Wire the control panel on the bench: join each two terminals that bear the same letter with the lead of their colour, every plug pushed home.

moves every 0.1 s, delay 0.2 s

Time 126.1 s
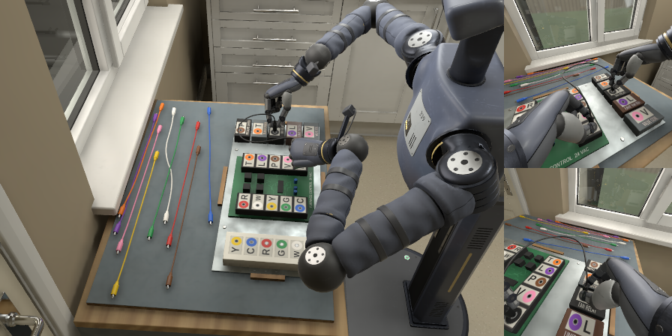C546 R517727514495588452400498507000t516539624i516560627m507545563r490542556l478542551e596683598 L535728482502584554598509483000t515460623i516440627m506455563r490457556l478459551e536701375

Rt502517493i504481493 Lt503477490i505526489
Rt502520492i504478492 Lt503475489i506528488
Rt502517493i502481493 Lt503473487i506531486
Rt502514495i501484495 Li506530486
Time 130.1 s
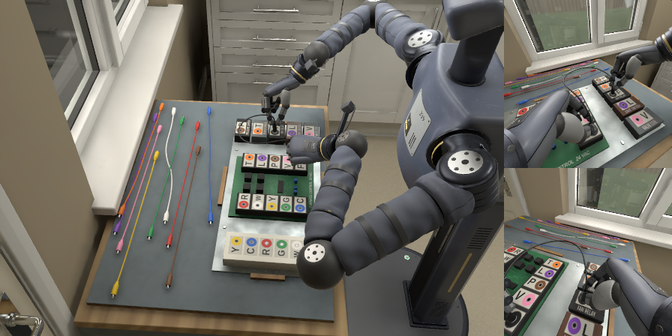C546 R516725514495588452400498507000t515536625i517554626m506543574r491540566l478539559e595683597 L534725482502584554598509483000t515464625i516444626m507457574r490460566l478461560e535699375

Rm500500497r499500497 Lt501483493i503517493m500500497r500500497
Rm500500497l500500498 Lt501483494i503517493m500500497r500500497l501500497
Ri500488494m500500497r500500497l500500498 Lm500500497r500500497
Rt502515494m500500497l500500498 Lt501483494i502518493m500500497r500500497l500500498
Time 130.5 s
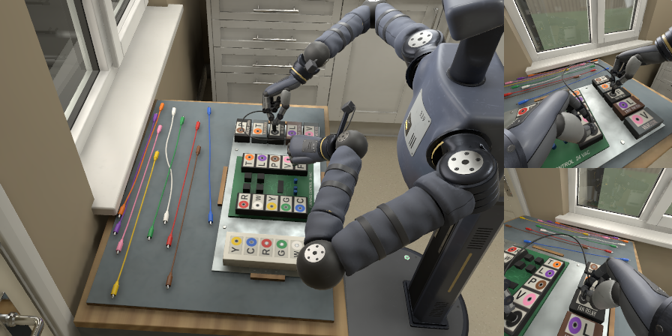C546 R516725513495588452400498507000t515543623i520549624m507544570r490540562l479540556e595683597 L534725482502584554598509483000t515462624i517446625m507456571r490460563l479461557e535700375

Rt501496502i497503502m500500506r500500505l500499505 Lt502482493i501518492m500500497r500500497l500500498
Ri497501501 Lm500500497l500499498
Rt501497501i498498500 Lt503484494i501516493m500500497r500499498l500499498
Ri500497499 Lt502486495i503514494m500500497
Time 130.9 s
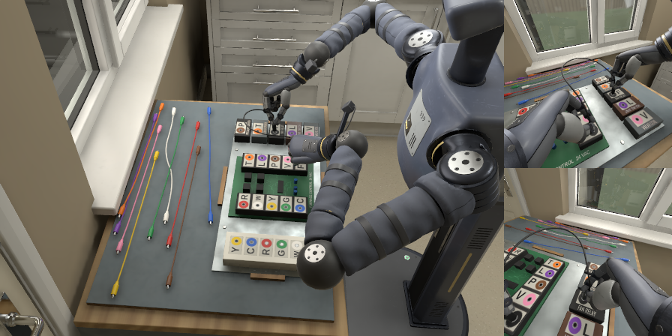C546 R516725513495588452400498507000t514541623i519551625m507543569r490540561l479540555e595683597 L534725482502584554598509483000t514461624i518447625m507456567r490460559l479461554e535699375

Lm500499498l500499499
Rt500506498i500497499 Lt500505502i499498502m500500510r500500508l500501507
Rt501511497i501493498m500500497r500500497l501500497 Li500499501
L500503500t500504501i500500501
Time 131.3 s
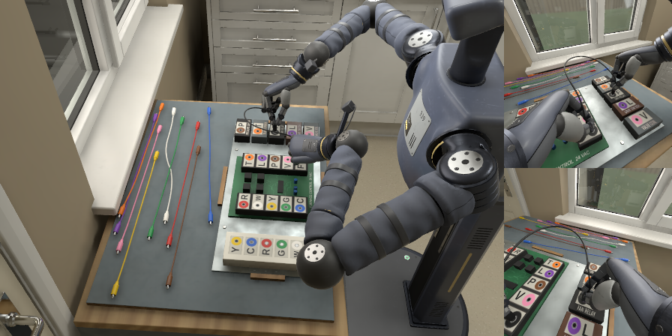C546 R516725514495588452400498507000t515537625i517549625m507544574r490540566l478539560e595683597 L534725482502584554598509482000t515459623i517451624m507456564r491459557l479460552e535699375

Rm500500497r500500497 L500506500i500502500
Rt501512496i502491496m500500497r500500497l501500497 L501508500t500497499i500499500
Ri502490496m500500497 L500509500t501488497i501507498m500500499r500500499l500500499e500501499
Rt501513496i502490496m500500497r500500497l500500498 L500511500t500487496i501508497m500500497r499500498l500499498e501503500
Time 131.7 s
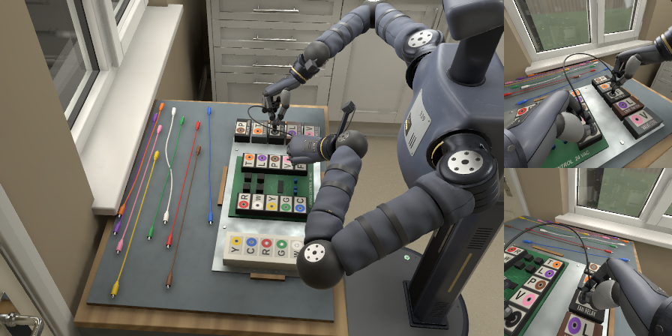C546 R516725514495588452400498507000t515539625i517550625m507544571r490540563l479539557e595683597 L534725482502584554598509482000t515464625i517451625m507456574r491459565l479461559e535700375

Rt501514496i502489496m500500497r500500497l500500498 L499510499t500488496i501509496r499500497e502504498
Rt501515495i502487495m500500497l500500498 L500508498t500488496i502511496m500500497r500500497l501499498
Rt501517493i501484493m500500497r500501498l500501498 L500506498i502512495m500500497l501500498
Rt501520493i499483492m500500497r500501498 Lt501486495i503513495m500500497r500499498l500500498
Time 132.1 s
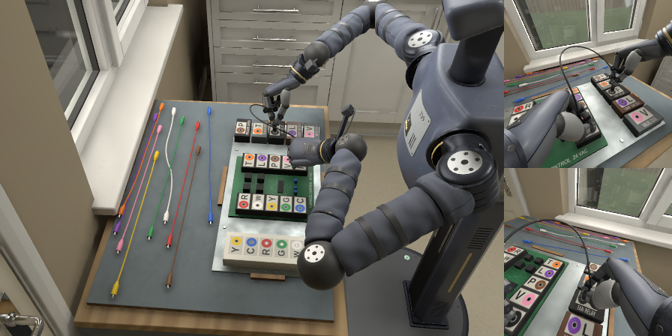C546 R516725514495588452400498507000t516540625i519550625m507544567r490540560l479539554e595683597 L534729483502584554598509482000t516460624i517451625m507456572r490459563l478460557e535701375

Rt501521492i499482491m500501498l500501499 L499504499t501484494i503515494r500499498
Rm500501498r500501499l500501499 Lt501482494i501516493m500500499l500499498
Lt500480493i500517492m500500499r500500498
Rr499501499l500501499 Lt501478492i503519491
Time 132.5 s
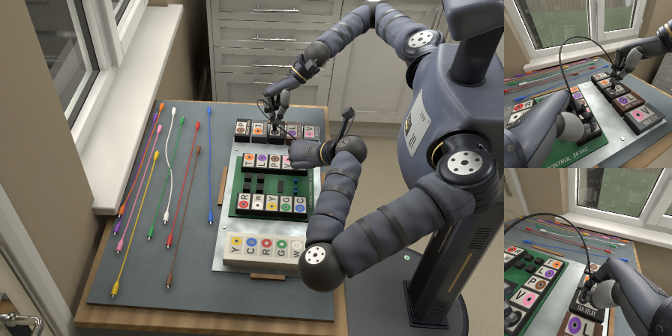C546 R516725513495588452400498507000t515540625i518549625m507544564r490541557l479540552e595683597 L535730482502584554598509482000t517461624i520452625m507456568r490459561l478460555e536702375

Rr499501499 L499500500500500500500t501477491i503520490m500500499
Rr499502499 Lt502476490i504521490r500499499l500500499
Lt502475490i504522489m500500499
Lt502474489i504523488m500500498
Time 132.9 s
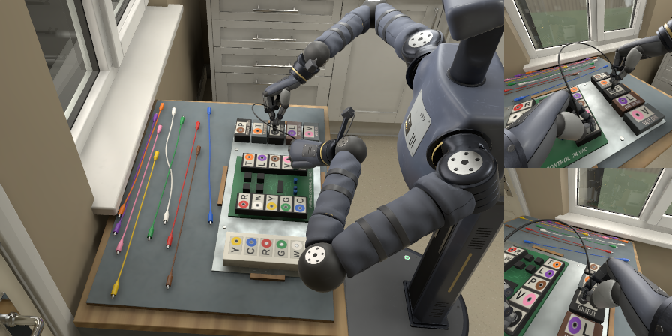C546 R516725514495588452400498507000t514540625i517549625m507545563r490542556l478542551e595683597 L535730483502584554598509482000t515461625i517452625m507456567r490459559l478459554e535702375

Lt503472488i505524487r500500499
Lt503471487i505525486m500499498l500499499
Lt503470487i505526486r499499499
L498502498t503469486i505527485r499499499
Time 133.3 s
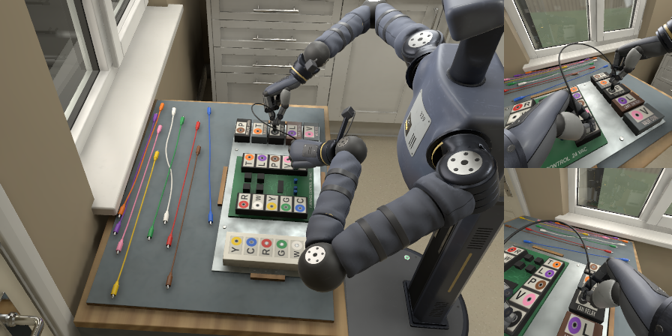C546 R516725514495588452400498507000t514540625i517549625m507545562r490543556l478542551e595683597 L535730483502584554598509482000t515461625i518452625m507456565r490458558l478459553e535702375

L497503498t504468485m500500499r500499499
L497503498i506527484r500500499l500500499
Lm500500499
L497503498499499500500
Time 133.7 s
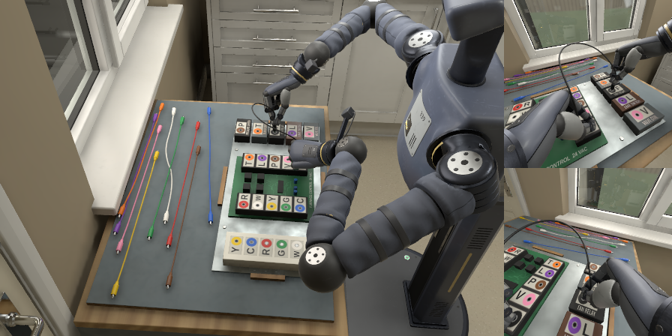C546 R516725514495588452400498507000t514540625i517549625m507545562r490543556l478542551e595683597 L535730483502584555598509482000t515461625i518452625m506455564r490457557l478458552e536702374

hold
Lm500500499
Rt503518493i503485493m500500501r500500501l500500501 Lt503472488i505523488m500501500l501500501
Rt501506497i500497498m500499505r500498504l501498503 Lt501488495i501506496m500501504r500502503l501502503
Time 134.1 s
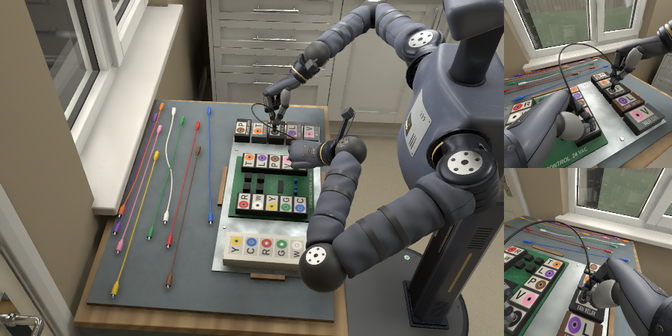C546 R517725514495588452400498507000t514540625i517549625m507545562r490543556l478542551e595683597 L535730483502584554598509482000t515461625i517453624m506455564r490457556l478458551e536702374

Rt501493499i499511500m500501508r501497508l501497505 Lt500504499i498489501m500502508r500501505l500501505
Rt500489500i498515501m500499509r500499505l501499504 Lt500509499i498484501m500501509r500502508l501502506
Ri498515501m500499507r500500503l500500503 Lm500500509
Rm500500502r500500502l500500502 Lt499508500i498489500r500501504l501501503
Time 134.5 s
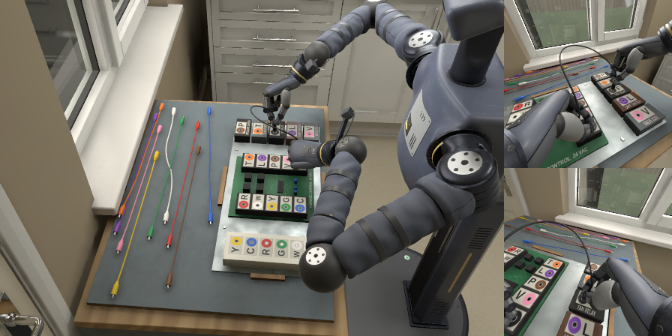C546 R516725514495588452400498507000t515538624i517553624m507545569r490540562l479539555e595683597 L534730482502584554598509483000t516462624i517448624m506457568r490459560l478460555e536702374

Ri500502500m500500501r500500502 Lt500503500i500497500r500500502l500500502
Rr500500502l500500502 Lm500500499
Rr500500502 Li500501500
Rl501500502
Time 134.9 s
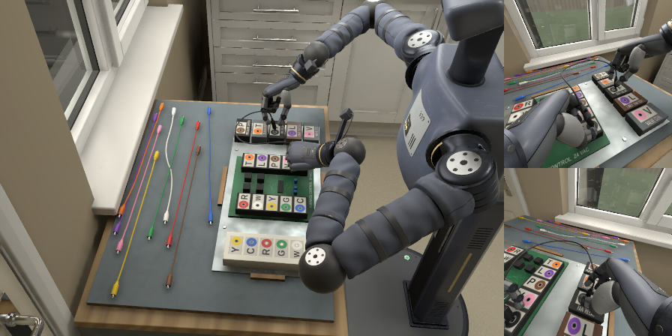C546 R516725514495588452400498507009t515530624i515564625m507544574r490541564l478539557e595683597 L534731482502584554598509483010t515471624i515435625m506456576r490460566l479461559e536702374

L500499500
L500498499
L501497499
L500497499
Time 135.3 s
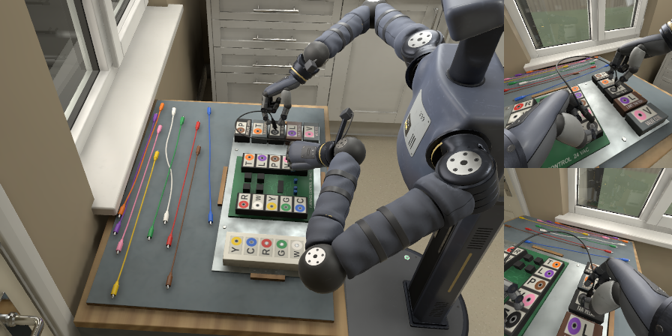C546 R516725514495588452400498507009t515530624i515564625m507544574r490541566l479539559e595683597 L534730482502584554598509483010t515471624i515436625m507456575r490460566l478461560e536702374

L500497499
L500497499
L500497499
L500499499
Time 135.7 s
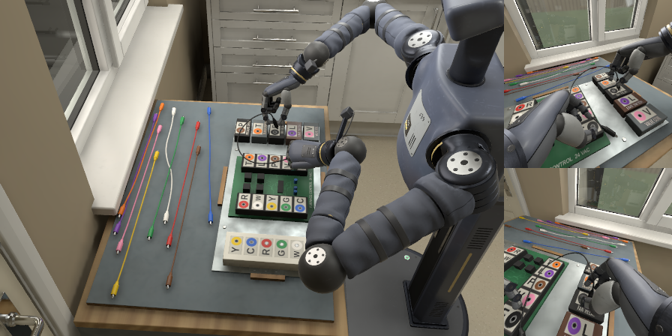C546 R516725514495588452400498507009t515530624i515564625m507544574r490541566l479539560e595683597 L534729482502584554598509483010t515471624i515436625m507456575r490460566l478461560e536701374

hold
hold
hold
hold
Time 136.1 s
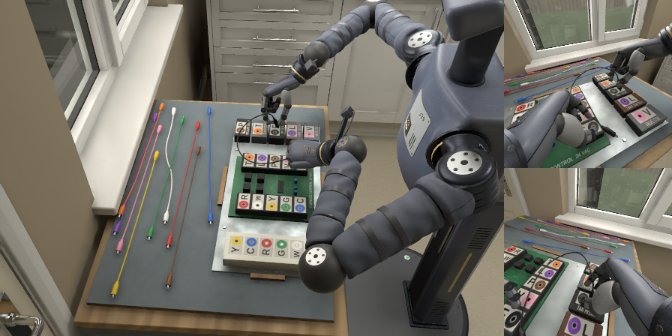C546 R516725514495588452400498507009t515530624i515564625m507544574r490541566l479539560e595683597 L534729481502584554598509483010t515471624i515436625m507456575r490460566l478461560e536701374

hold
hold
hold
hold
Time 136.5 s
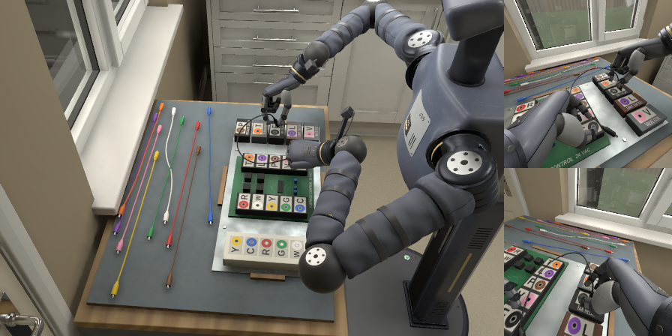C546 R516725514495588452400498507009t515530624i515564625m507544574r490541566l479539560e595683597 L534729481502584554598509483010t515471624i515436625m507456575r490460566l478461560e536701374

hold
hold
hold
R500500500500500499500
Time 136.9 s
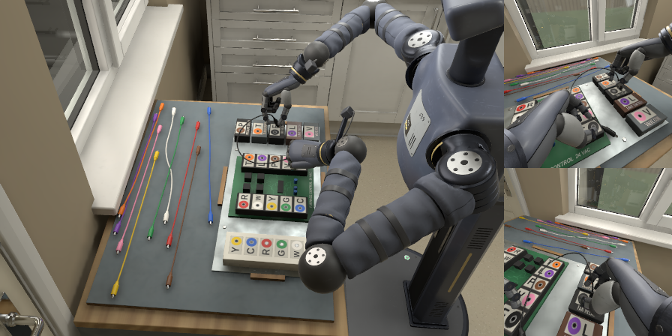C546 R516725514495588452400498507009t515530624i515564625m507544574r490541566l479539560e595683597 L534729481502584554598509483010t515471624i515436625m507456575r490460566l478461560e536701374

R500500501501500496500
R500501502501500492500
R499503505502501487500
R498504506503501483500
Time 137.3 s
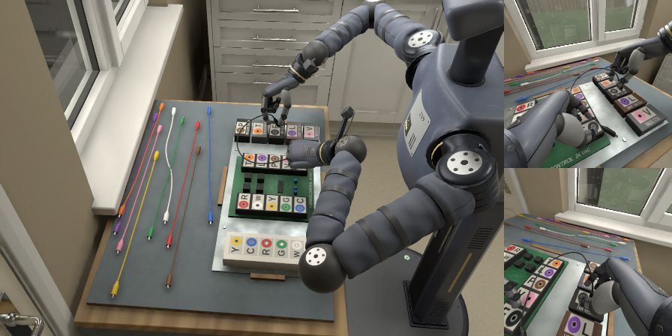C546 R516725514499588453400502507009t515530624i515564625m507544574r490541566l479539560e595683597 L534729481502584554598509483010t515471624i515436625m507456575r490460566l478461560e536701374

R498504506503501482500
R499504505503501482500
R500503505502501485500
R500502504502500490500
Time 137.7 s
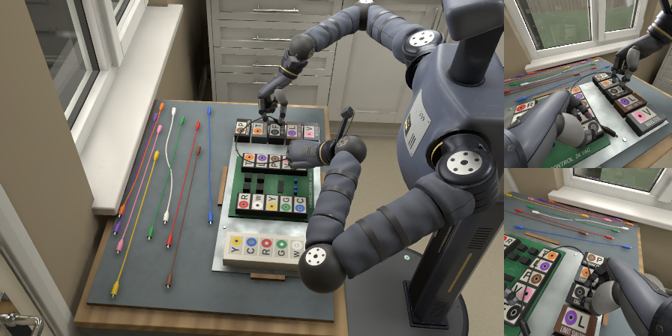C546 R517727517520587456404526510009t515530624i515564625m507544574r490541566l479539560e588684595 L534729481502584554598509483010t515471624i515436625m507456575r490460566l478461560e536701374

R500501502501500495500
hold
hold
hold
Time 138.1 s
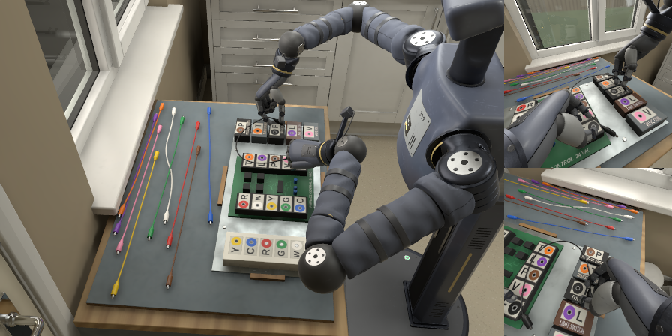C546 R517727518531585457408539511009t515530624i515564625m507544574r490541566l479539560e582685593 L534729481502584554598509483010t515471624i515436625m507456575r490460566l478461560e536701374

hold
R500501502
R501501505
R501501506
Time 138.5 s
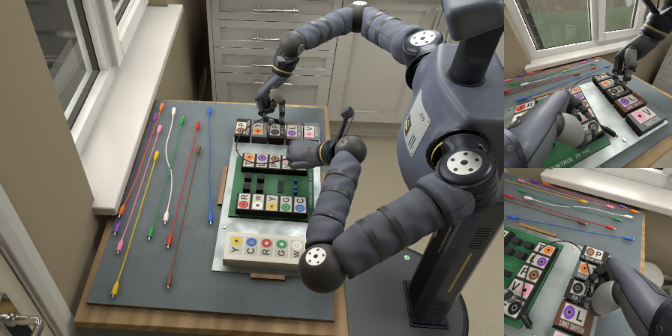C546 R517727518531585457408538511009t515530624i515564625m507544574r490541566l479539560e582685593 L534729481502584554598509483010t515471624i515436625m507456575r490460566l478461560e536701374

R501501505
R500501503
hold
hold
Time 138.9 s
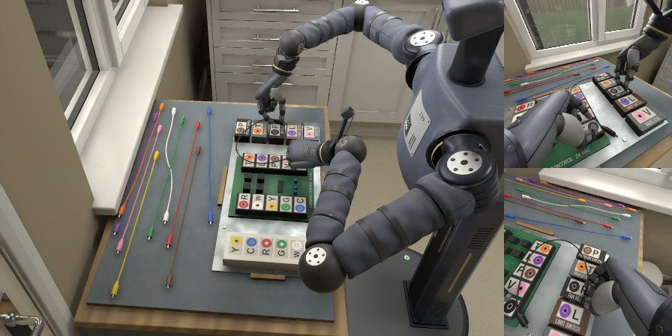C546 R517728520531585457408538511009t515530624i515564625m507544574r490541566l479539560e584684594 L534729481502584554598509483010t515471624i515436625m507456575r490460566l478461560e536701374

Rt501504500i500497500
Rt500505500i500496500
Rt500505500i500496500
Rt500504500i500495500
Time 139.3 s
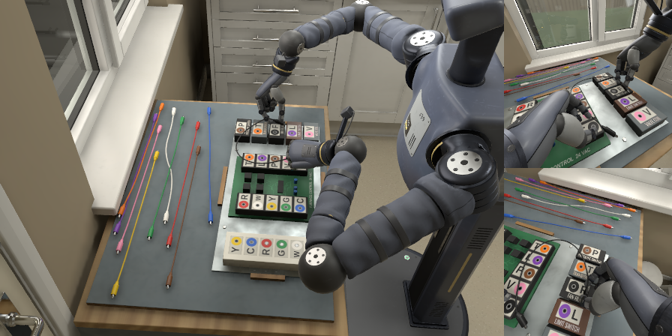C546 R517728520531585457408538511007t515532624i516563625m507544574r490541566l479539560e584684594 L534729481502584554598509483010t515471624i515436625m507456575r490460566l478461560e536701374

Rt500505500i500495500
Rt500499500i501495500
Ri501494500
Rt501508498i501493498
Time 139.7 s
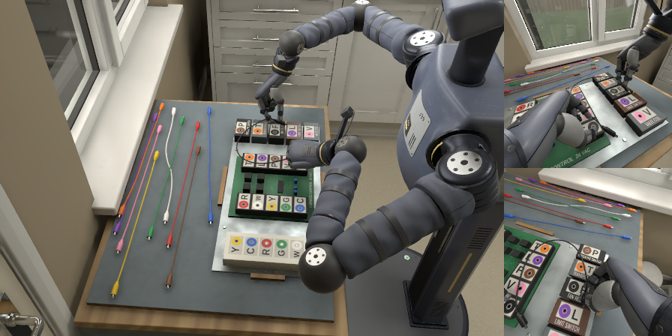C546 R517728520531585457408538511002t515535625i516559626m507544574r490541566l479539560e584684594 L534729481502584554598509483010t515471624i515436625m507456575r490460566l478461560e536701374

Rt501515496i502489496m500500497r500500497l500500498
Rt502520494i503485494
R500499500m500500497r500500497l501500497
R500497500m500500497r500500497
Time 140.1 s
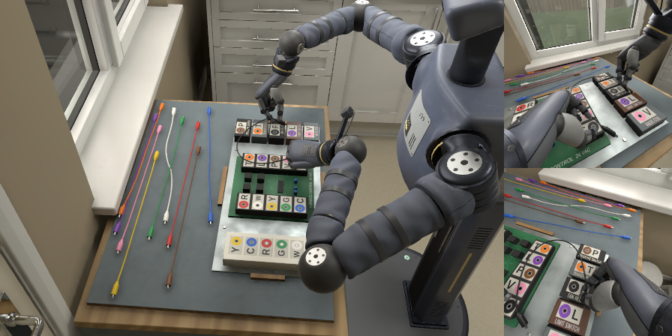C546 R517728520531585457408538511000t517537624i517555626m507544572r490541564l479539558e584684594 L534729481502584554598509483010t515471624i515436625m507456575r490460566l478461560e536701374

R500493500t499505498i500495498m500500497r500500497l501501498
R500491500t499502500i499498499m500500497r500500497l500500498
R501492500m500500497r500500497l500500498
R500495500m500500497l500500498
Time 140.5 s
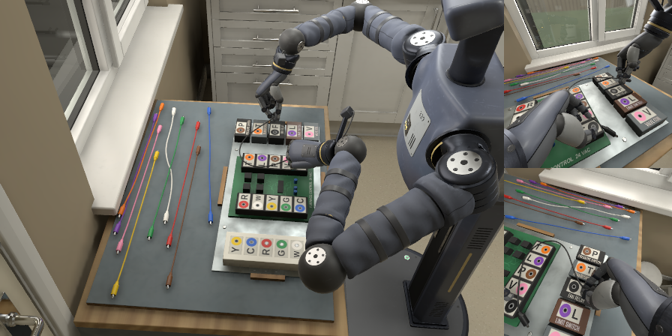C546 R517726520531585457408538511000t516542623i518552625m507544568r490541561l479540555e584684594 L534729481502584554598509483010t515471624i515436625m507456575r490460566l478461560e536701374

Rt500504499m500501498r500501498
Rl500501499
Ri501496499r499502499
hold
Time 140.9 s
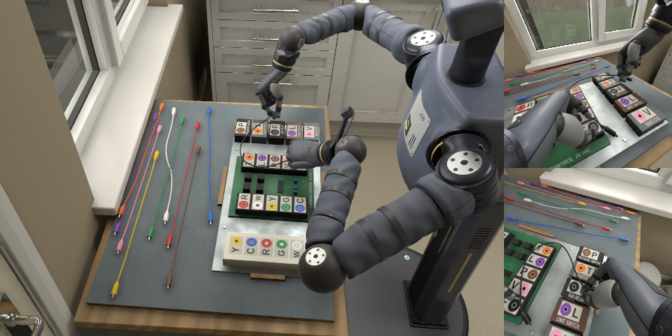C546 R517724520531585457408538511000t516542624i517552625m507544565r490541558l479540553e584683594 L534729481502584554598509483010t515471624i515436625m507456575r490460566l478461560e536701374

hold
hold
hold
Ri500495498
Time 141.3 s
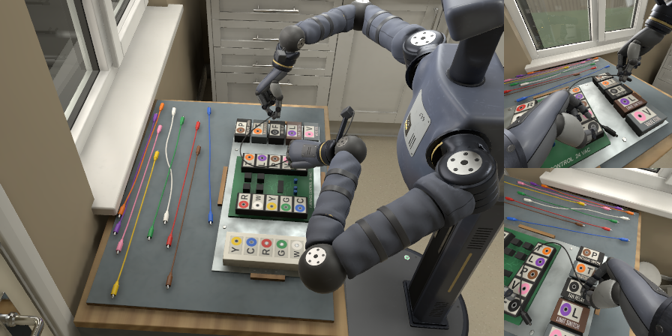C546 R517724520531585457408538511000t516542624i517552625m507545565r490542558l479541553e584683594 L534729481502584554598509483010t515471624i515436625m507456575r490460566l478461560e536701374

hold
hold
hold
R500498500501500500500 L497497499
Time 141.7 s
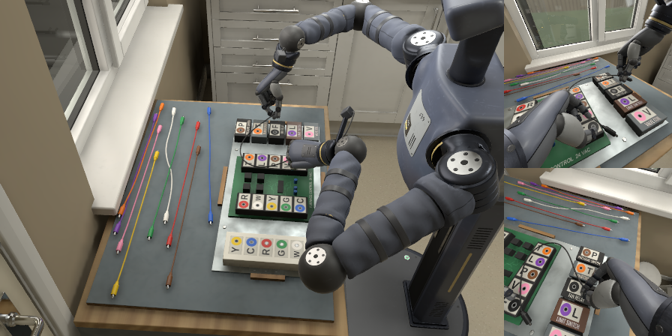C546 R517724520531585457408538511000t515542624i517552625m507545565r490542558l479541553e584683594 L534729481502584554598509483010t515471624i515436625m507456575r490460566l478461560e536701374

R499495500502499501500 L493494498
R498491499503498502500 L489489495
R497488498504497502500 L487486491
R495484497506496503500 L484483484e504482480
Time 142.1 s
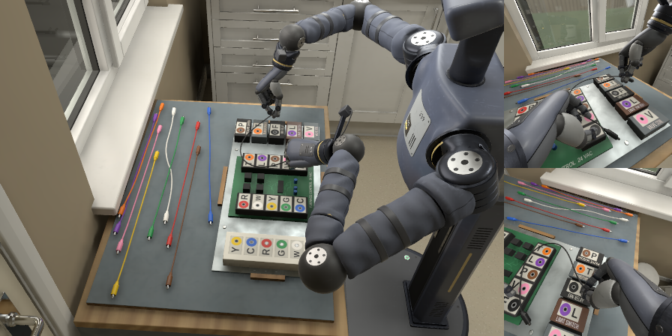C546 R517723521530586459408537511000t515542624i517551625m507545565r490542558l479541553e583683594 L532727481502584554598509483010t515471624i515436625m507456575r490460566l478461560e536700373

R493479496508496504500 L481482478501499500500e508479473
R492474493509495505500 L478482472502498499500
R491470491510494506500 L477483466502497499500
R490465488511493507500e473484486 L478485459502496499500
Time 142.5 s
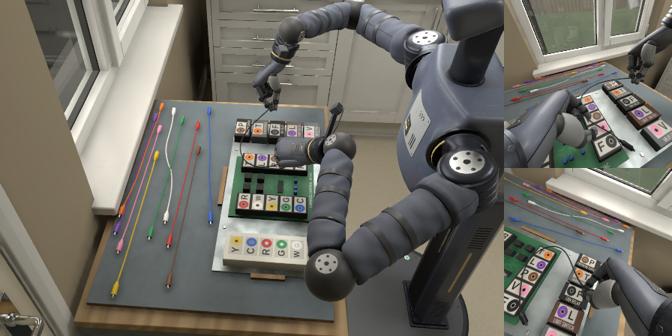C546 R514715520528591469405532509000t515542624i517552625m507545565r490542558l479541553e579681592 L524720473502584554598509484010t515471624i515436625m507456575r490460566l478461560e537693365

R489462486512492507500e471480484 L480487455503495498500
R488461485513492507500 L484488454503495498500
R488461485513492507500 L486488454503495498500
R488461484511493506500 L487488456503495499500e539482470
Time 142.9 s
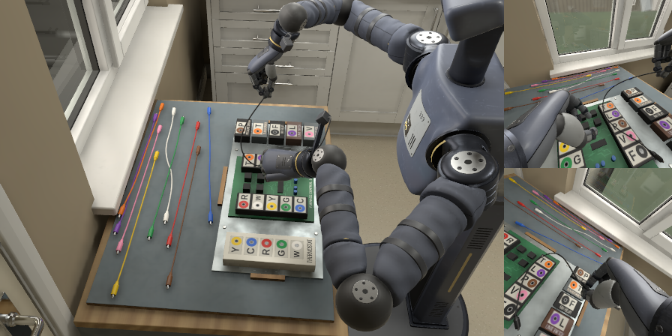C546 R509700515520597488402521502000t515542624i517551625m507545565r490542558l479541553e567675586 L515713455500582558599507491010t515471624i515436625m507456575r490460566l478461560e549686347

R487463483510494506500 L486489458503495499500
R486465481510494506500 L484491461502496499500
R485467478508495505500 L482494462502496498500
R483468475506496504500e485467474 L481496463502497499500
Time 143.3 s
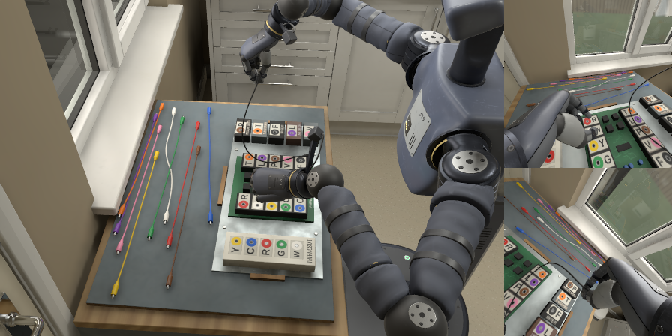C546 R503684509511599507401511495000t515542624i517552625m507545565r490542558l479541553e555665576 L509708437497579561600505498010t515471624i515436625m507456575r490460566l478461560e566679334

R482470473505497503500e487465471 L481497464502497499500
R482469473505497503500 L483498465
R482470472505497503500t501505498 L483498465501498499500
R481470472504497503500t500504499 L482498465501497499500
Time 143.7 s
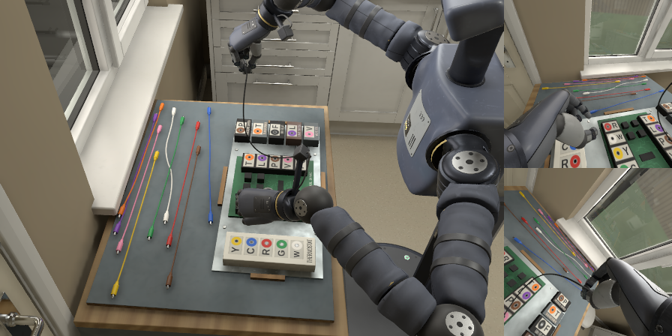C546 R496670498505598517401507490000t515542624i517552625m507545565r490542558l479541553e547652564 L501707421496577563600503503010t515471624i515436625m507456575r490460566l478461560e577676328

R481470472504497503500 L482498465501497499500
R482470473505497503500t501505498 L483498466501497499500
R482471473505497503500e497477462 L483498466502498500500
R483472473504497503500t501507498i501494498m500500499l500501499e503472464 L484498468502498500500
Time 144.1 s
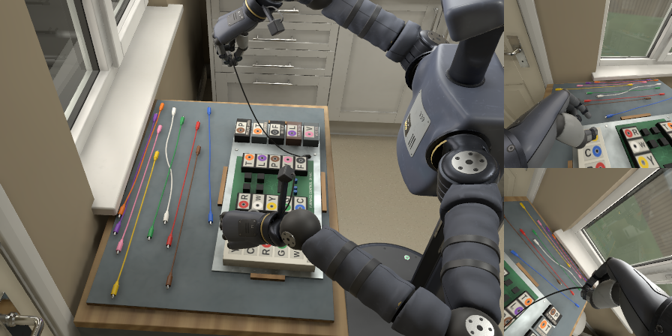C546 R487656486501597524401504486000t515542624i517552625m507545565r490542558l479541553e542642547 L493706405495577564600501507010t515471624i515436625m507456575r490460566l478461560e583674326

R483474474503498503500t501508497i501492497r500500499e505474464 L486498470501498499500
R485477476502498503500t501510497i502491497m500500498l500501499 L488499477500498499500
R486482478502498502500t501511496i502489496r500501499 L490499483
R487486480t501509496i501491496r500501499l500500499 L493499490
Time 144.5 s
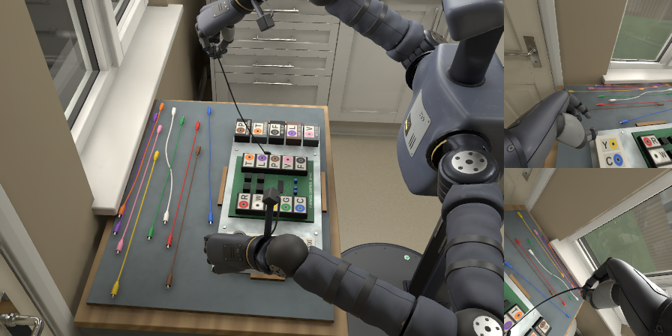C546 R480644474496595529402502482000t515542624i517552625m507545564r490542557l478542552e542631530 L486705392494575566600500510010t515471624i515436625m507456575r490460566l478461560e585674325

R489489482t501505498i501495498e505491470 L496499495
R490490483i501496499m500500501l501500500e508490470 L497500497
R490490483500500501500t501505499r500499501l501500501e508493468 L497500497
R491492485 L497500498
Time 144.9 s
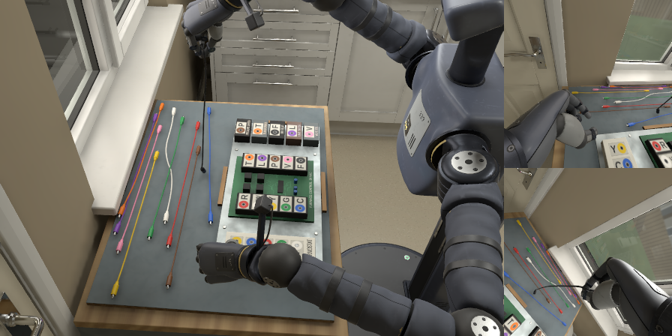C546 R474639466495595531402501481000t515542623i517552625m507545563r490543556l478542551e544627515 L483705388493575566599500510010t515471624i515436625m507456575r490460566l478461560e585674326

R492493487m500500501l500499501 L498500498
R494495491i501495498 L499500499
R497497495 L499499500
hold
